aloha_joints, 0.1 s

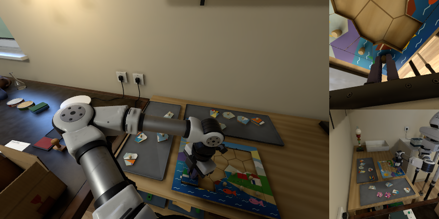R joints -58 103 88 141 77 88 -31, 515 -46 47, -9 11 -99, -79 -62 0, 11. Torso joints 557. Base. Camera 254 15 561, 77 14 -62, 18 -98 0
[-1.011, 1.792, 1.540, 2.469, 1.337, 1.542, -0.535, 0.10, 0.557, 0.000, 0.000, 0.000]

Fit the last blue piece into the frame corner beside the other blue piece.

[-1.008, 1.778, 1.582, 2.477, 1.378, 1.524, -0.542, 0.00, 0.557, 0.000, 0.000, 0.000]
